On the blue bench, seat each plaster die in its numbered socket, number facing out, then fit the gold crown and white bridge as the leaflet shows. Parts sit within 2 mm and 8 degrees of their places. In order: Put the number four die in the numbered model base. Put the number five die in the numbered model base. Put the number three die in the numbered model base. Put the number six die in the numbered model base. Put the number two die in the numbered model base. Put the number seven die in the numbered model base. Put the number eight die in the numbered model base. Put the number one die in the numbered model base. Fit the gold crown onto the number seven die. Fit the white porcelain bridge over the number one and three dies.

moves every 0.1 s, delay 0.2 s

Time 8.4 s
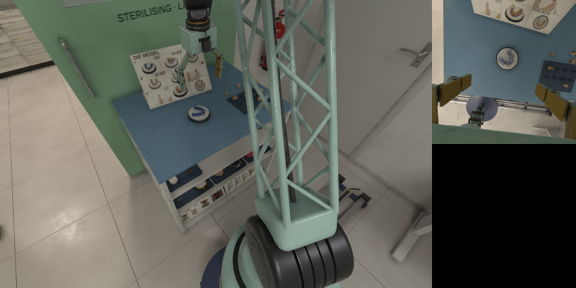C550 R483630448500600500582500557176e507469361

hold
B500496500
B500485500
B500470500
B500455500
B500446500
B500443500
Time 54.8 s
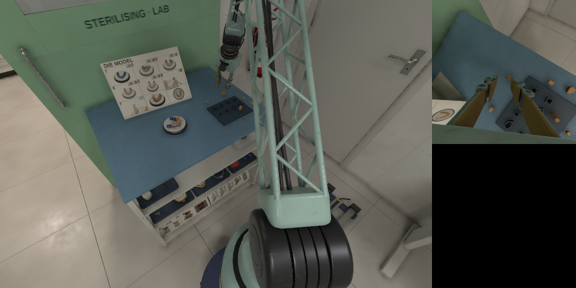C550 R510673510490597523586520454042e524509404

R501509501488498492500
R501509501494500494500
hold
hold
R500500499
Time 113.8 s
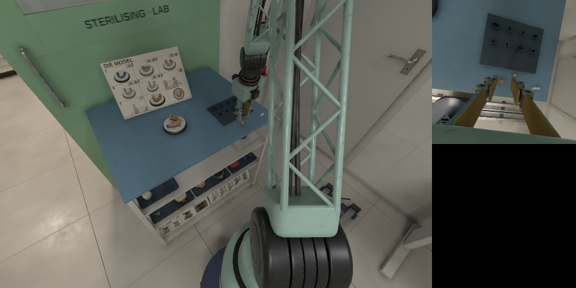C550 R534673444502598519579487560042e533482381

R499501503494502499500
R498504503489504501500
R497507504488504502500
R497509503492503503500
R498508501
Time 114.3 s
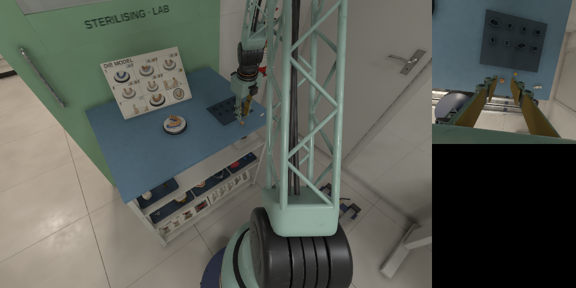C550 R534674446503600508581493558042e532485384

hold
R500501500500500501500
hold
hold
hold
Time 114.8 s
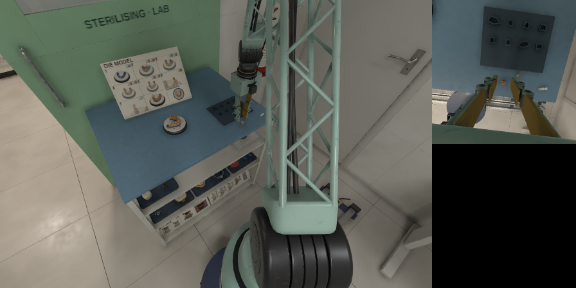C550 R533677446500600500583500556042e533489388

R501504500500501500485
R502509499
R502513499500502499500
R501513499
R500511500
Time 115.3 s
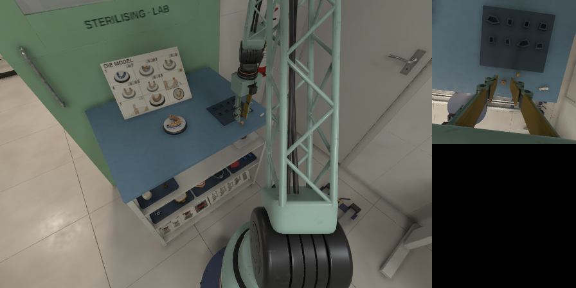C550 R534678446499600500583500555033e534490389

R500509500
R500506500
R500504500
hold
hold
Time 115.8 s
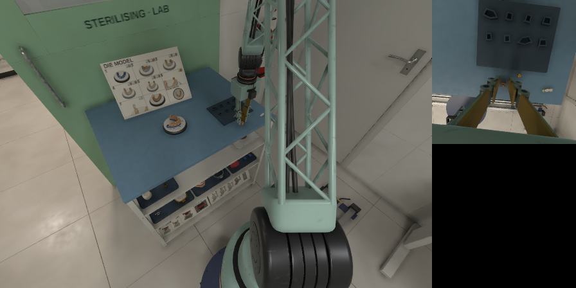C550 R534684446500600500584500554027e533494392

R500499500500500500481
R500500500
hold
R500501500
hold
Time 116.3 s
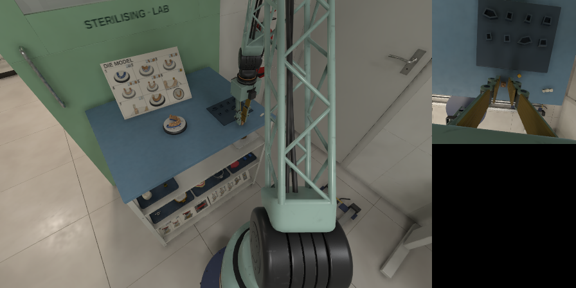C550 R534684446500600500584500554019e533494393

hold
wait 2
R500494500
R499486500
R497478499
R493476499500498500500
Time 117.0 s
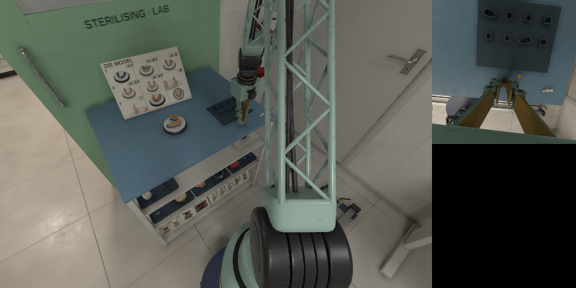C550 R534684446500600500584500554014e533494392

R482475498499495500500
R470476497499492500500
R457480496499489500500
R449485494499486500500
R444490494500485501500
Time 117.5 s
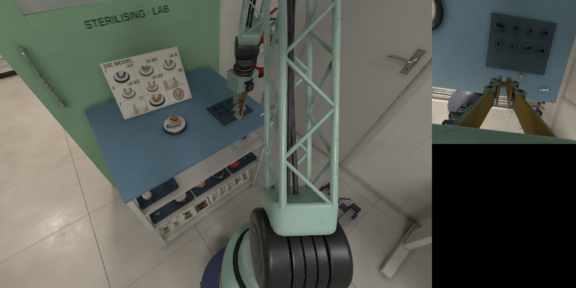C550 R527672445500600500581499559014e529485384

R443493493500484501500
R442497492499484502500
R441500492499484502500
R441501493499484502500
R441501493500484502500
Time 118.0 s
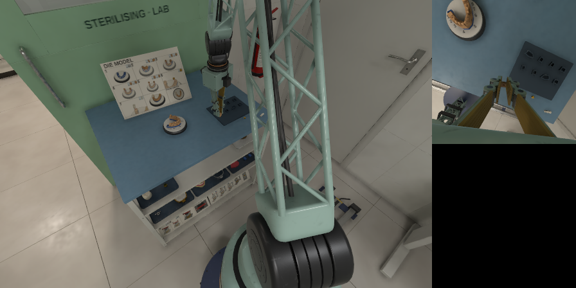C550 R499666442502600500562499579014e510482379

R441501493500485502500
R441500493500485502500
R441500493500485502500
R441500493499485502500
R441501492499485502500
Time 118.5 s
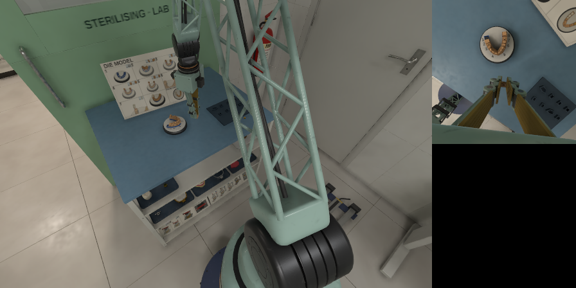C550 R469666439502600500538499593014e492485376

R443502493500485502500
R450503494500488502500
R459505496500490502500
R473507497500494502500
R486508498500496502500
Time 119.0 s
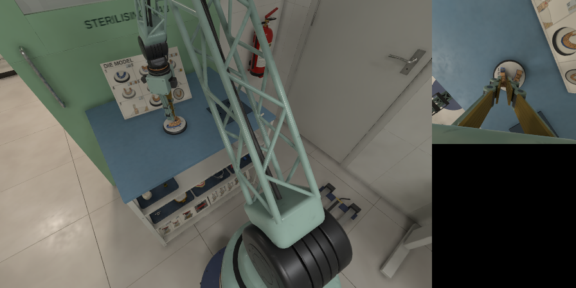C550 R440667436502600500513500599014e474489373

R495505500
R499502501
hold
hold
hold
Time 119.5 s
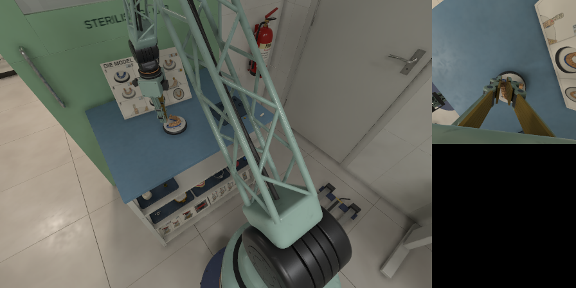C550 R432669435500600500506500600014e470492373

R500503500
R500505500
R500506500
R500506500
R500506500
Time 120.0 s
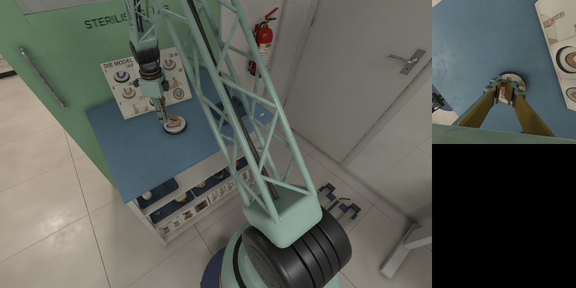C550 R432671435500600500506500600014e470492373

R500507500
R500506500
R500506500
R502504500
R503503500
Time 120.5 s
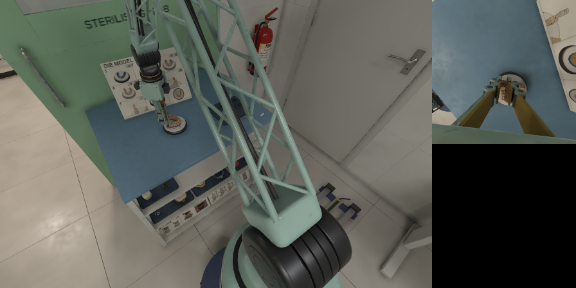C550 R432674435500600500506500600014e469494375

R502503500
R500504500
R500504500
R500503500
R500503500
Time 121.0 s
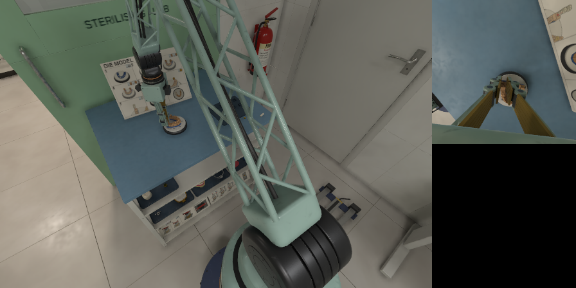C550 R433676435500600500506500600014e469495376

R500504499
R500504500
R500503500
hold
hold
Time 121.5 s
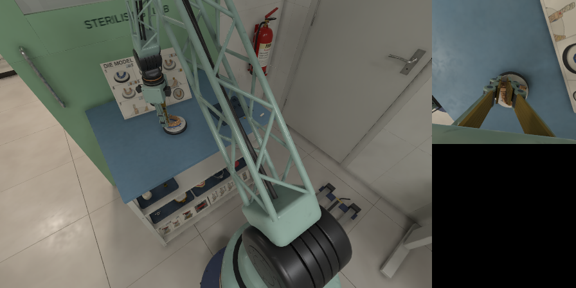C550 R433677435500600500506500600014e468496377

R500500500
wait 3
R500500500500500500510
R500500500500500500508
hold
hold
R500498500
R500492500
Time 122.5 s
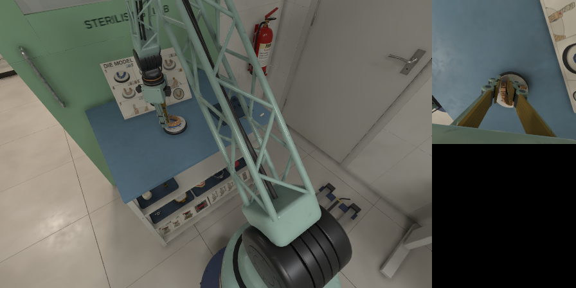C550 R433677435500600500506500600022e468496377

R501485500
R503479500500501500500
R509478502500502500520
R520482504500504500500
R532488507499507500500
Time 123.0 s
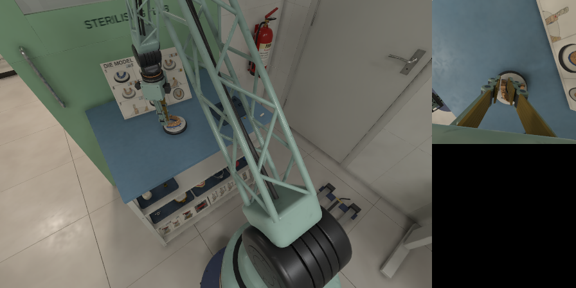C550 R433672435500600500507500600022e470493374

R544496509499510500500
R552501511499512500500
R556504511500512500500
R556503512500512499500
R555503510500513499500
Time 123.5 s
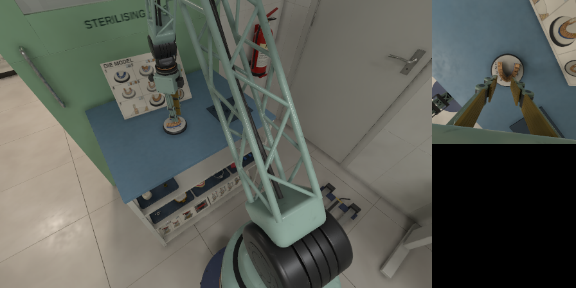C550 R451667438499600500520500598042e482488375

R555503511500513499500
R556503511500513498500
R556504511500513498500
R556504511500513498500
R557504511500513498500
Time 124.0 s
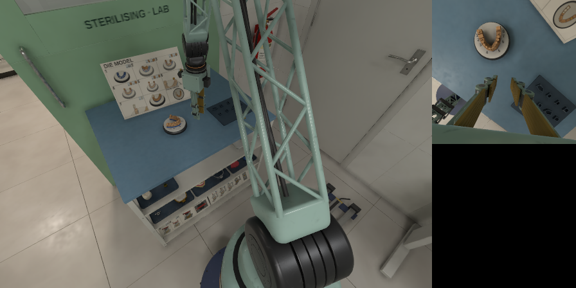C550 R480669444498600500542501591042e500486381

R556504512500513498500
R556504512501513498500
R556503511501513499500
R555504511500513499500
R556504512500513498500
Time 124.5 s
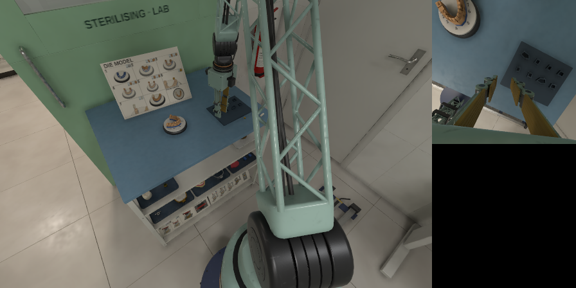C550 R509671449499600500562501579042e518487385

R552505511500512498500
R545508508501510498500
R534512506501508498500
R520515505
R510516503500502498500
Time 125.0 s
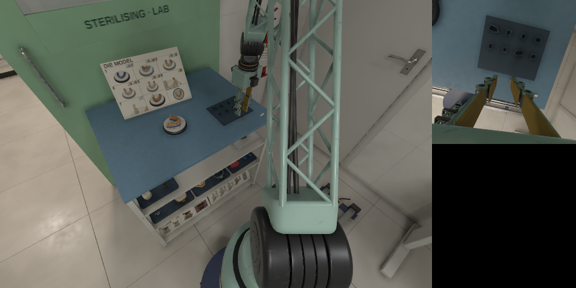C550 R536673454498600500577502563042e536490389

R503516501
R500512500
R499506500501500499500
hold
R500500500
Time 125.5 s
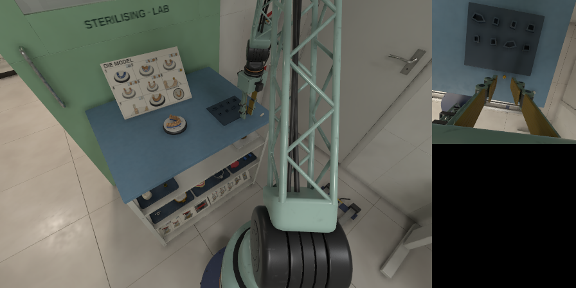C550 R542681455499600499580501560042e539496394

hold
R501500500500500500479
R501500499
R502501498
R502504497
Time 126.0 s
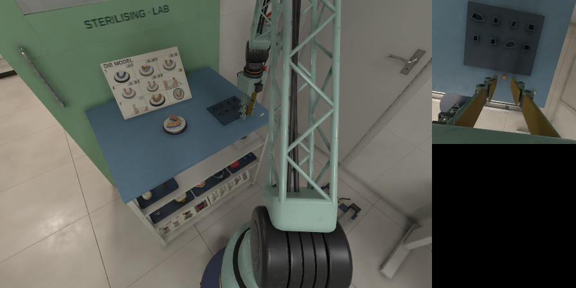C550 R542681455500600500580500560042e539496394

R502507498
R501510499
R501510499
R501508499
R500506500
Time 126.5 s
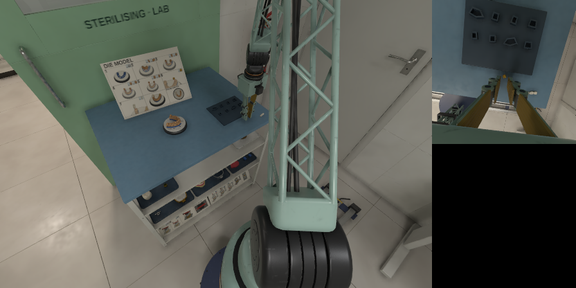C550 R543684454500600500580500560021e539497395

R500504500
hold
hold
R500500500500500500479
hold
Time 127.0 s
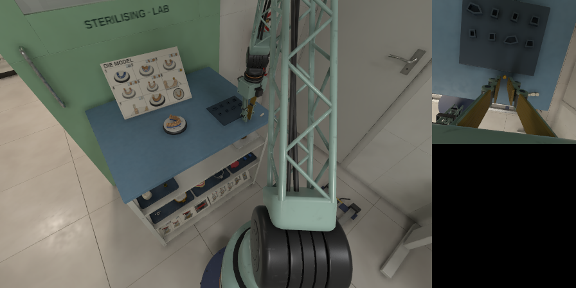C550 R543687454500600500580500560021e540499397

R500501500
hold
hold
hold
hold
hold
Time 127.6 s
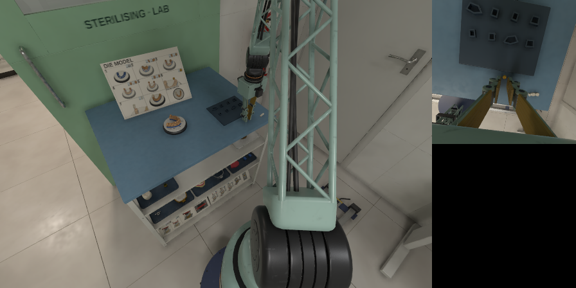C550 R543687454500600500580500560013e540499397

hold
hold
R500494500
R500487500
R500479500
R500477499
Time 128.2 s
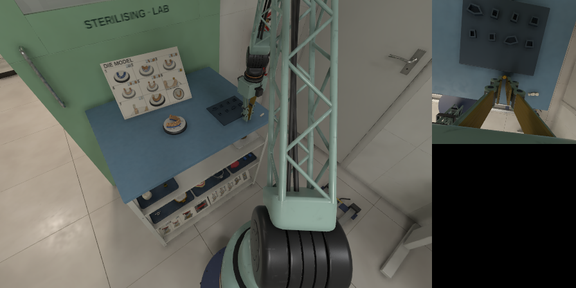C550 R543686454500600500580500560011e540499396

R500479493
R500483487
R501494482500500500500
R501503481
R501513484
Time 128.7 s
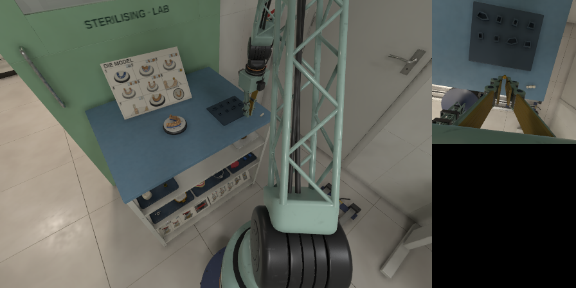C550 R543676451500600501580500560011e539491390

R500517490
R500519496
R500517499
R500514500
R500511500
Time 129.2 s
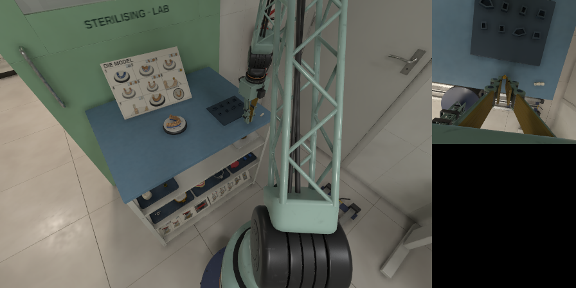C550 R543683445500600500580500560011e540492391

R500507500
hold
R500502500
R500500500
hold
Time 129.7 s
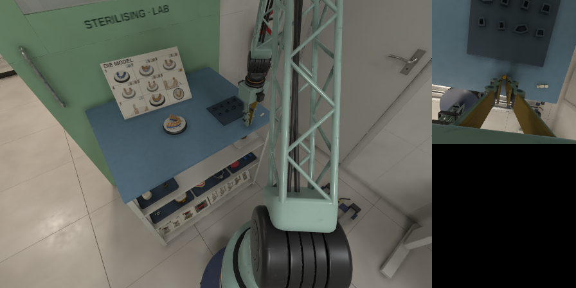C550 R543687445500600500580500560011e540496394

hold
R500500500500500500514
hold
R500500500
hold
R500499500
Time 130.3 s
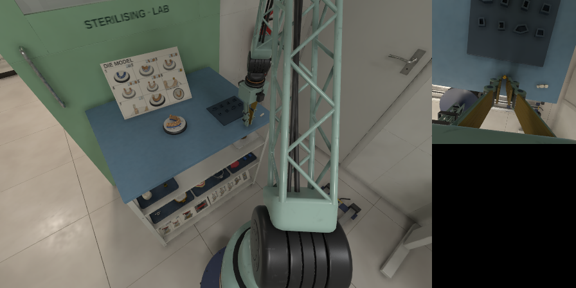C550 R543687445500600500580500560020e540496394

R500493500
R500486500
R500478500499499499500
R499475501497496498517
R498478502494491496500
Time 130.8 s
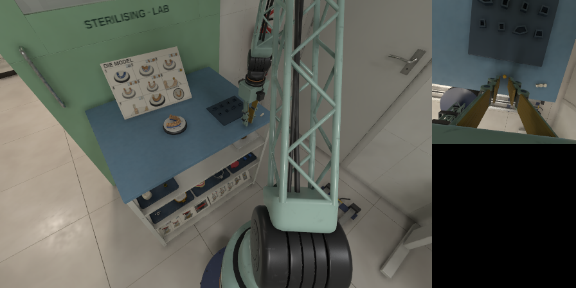C550 R543684445500600500580500560025e540494392

R498482503491485492500
R497489503487478487500
R497493504485474482500
R498499505487476481500
R498503504491480482500
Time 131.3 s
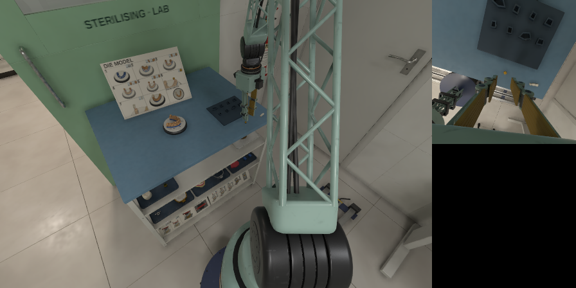C550 R542674446510599490567500575042e533491390

R500510502495486487500
R499515502497491491500
R500516500
R499513500
R500508500
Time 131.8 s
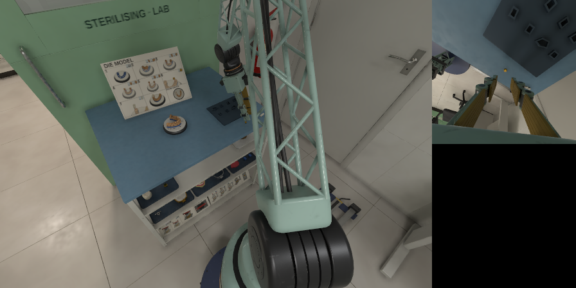C550 R542676448537591483541500591042e518500397

hold
hold
hold
R500503500500499500479
R500506500
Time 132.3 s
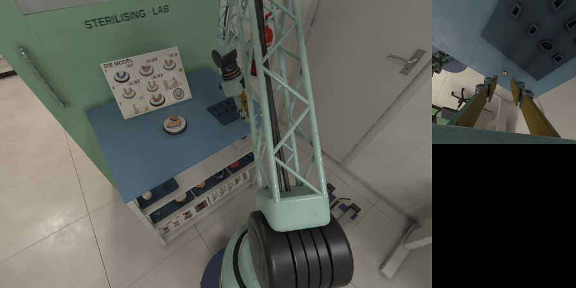C550 R541680448539591483540500592042e516503400

R500510500
R500511500
R500509500
R500506500
R500504500
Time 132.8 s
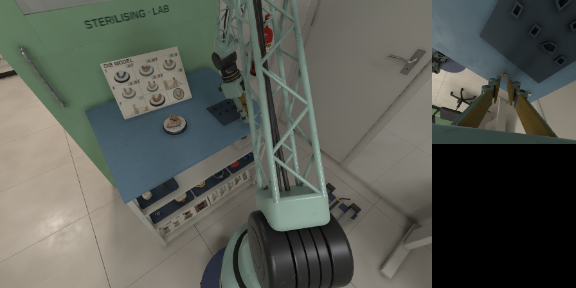C550 R541683448539590483539500592021e516506401

R500503500
R500502500
hold
R500500500500499500479
R500500500
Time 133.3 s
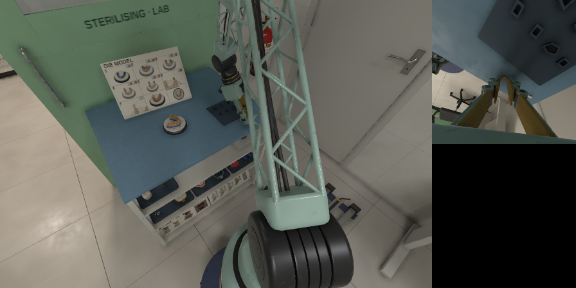C550 R541686448539591483539500592021e516507402

R500500500500500500500
hold
hold
hold
hold
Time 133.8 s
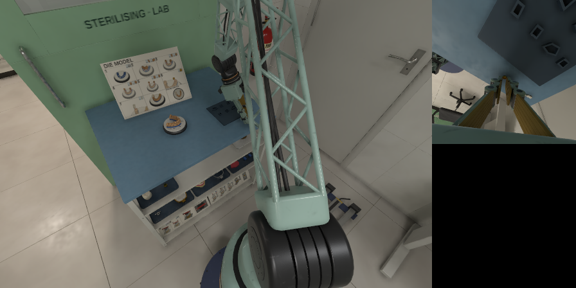C550 R541686448539591484539500592010e516507402

hold
R500495500
R500488500
R500479500
R499475500
R493475500
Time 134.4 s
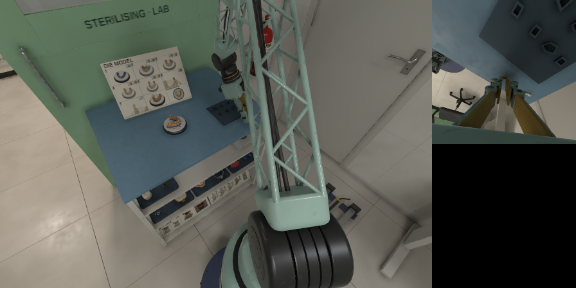C550 R541682448539591484539500592010e516506401

R485477500
R473481500
R461484500500499499500
R453489500
R447493500
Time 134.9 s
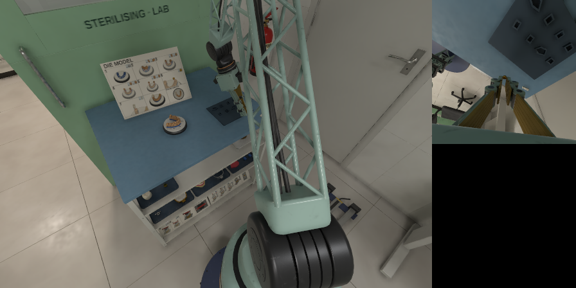C550 R533671448539591484539499592010e513498394

R446497500
R445498500499500501500
R445500500
R445500500
R445501500
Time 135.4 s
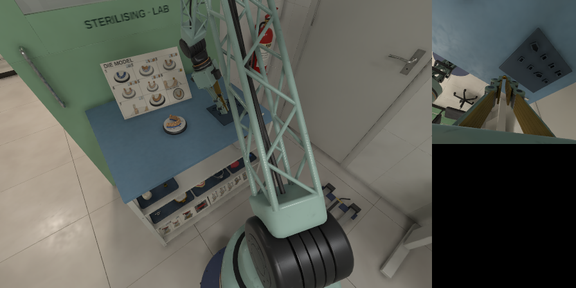C550 R506667448541590485537499593009e496498391

R445501500
R445501500
R445501500
R445501500
R445501500500501502500
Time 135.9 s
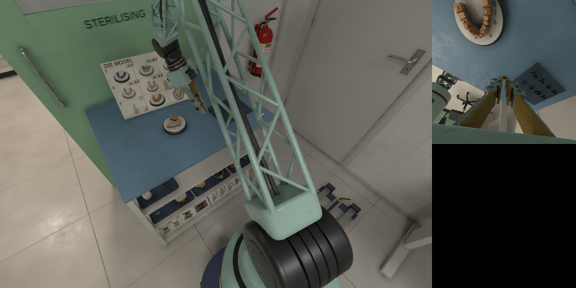C550 R478667448541590485537499593009e479504389

R446501500
R448501500500501501500
R454504500500501501500
R463506500500502501500
R477508500
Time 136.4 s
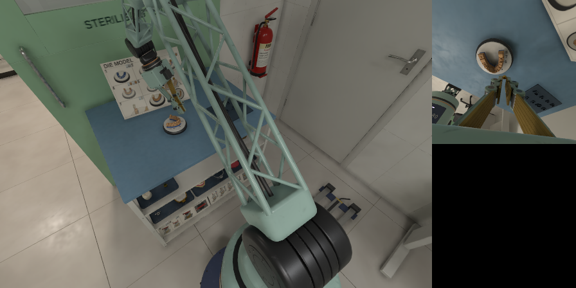C550 R450668448540590484538499592009e463511387

R488509501
R496505501
R499502500
hold
hold
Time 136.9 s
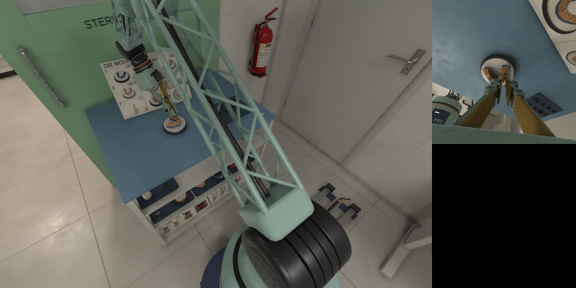C550 R441671448539590483540500592009e457517387

hold
R500501501
R500503501
R500504500
R500504500
R500503500
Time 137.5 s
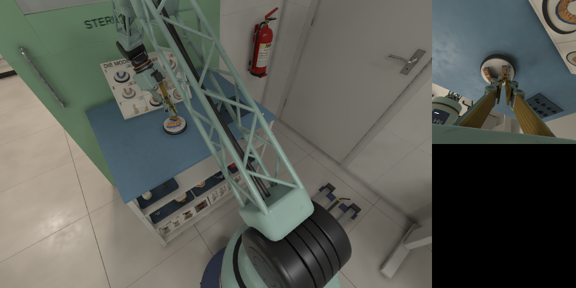C550 R441671449539591483540500592009e457517388

R500503500
R500503500
R500503500
R500503500
R500502500
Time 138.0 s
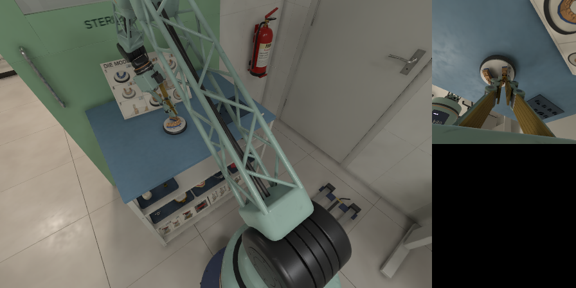C550 R441673449539591483540500592009e457518388

hold
hold
R500500500
hold
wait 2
R500500500500500500510
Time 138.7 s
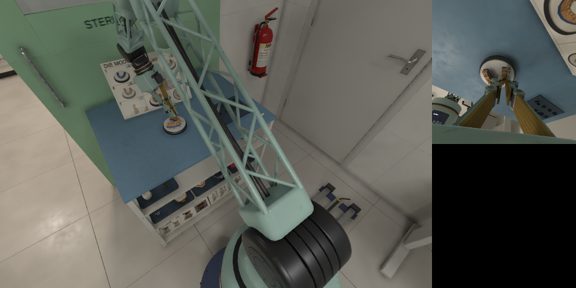C550 R441673449539591483540499592009e457519388

R500500500500500500508
hold
hold
R500498500
R500492500
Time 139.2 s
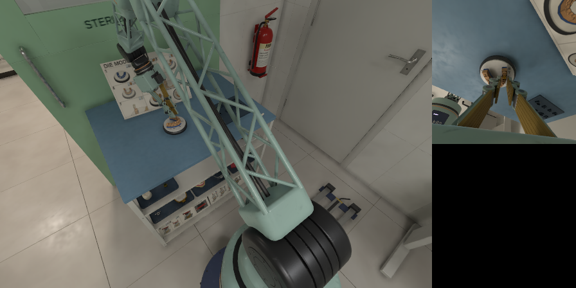C550 R441673449539591483540499592018e457519388

R501485500
R504479500500501501500
R511478501501504501524
R522482503502509501500
R534490504503514502500
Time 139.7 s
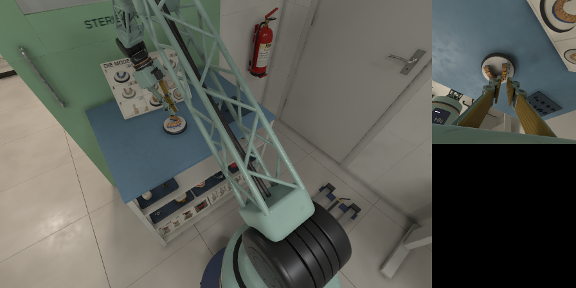C550 R443667449538591484541499591018e458515387

R547498506504519503500
R555501507506522503500
R558504508507524503500
R557505507506524503500
R558504507506525503500
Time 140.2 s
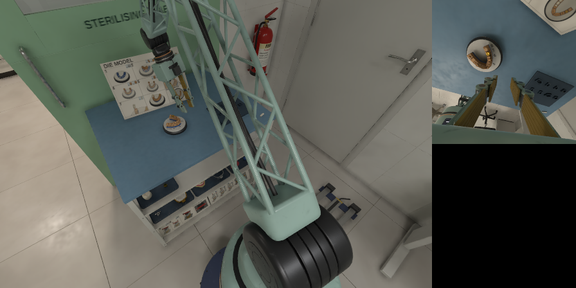C550 R464664451529594481566494575042e474505388

R558504508507525502500
R558504507507525501500
R558505507506525501500
R558505508506525501500
R558504508507526501500
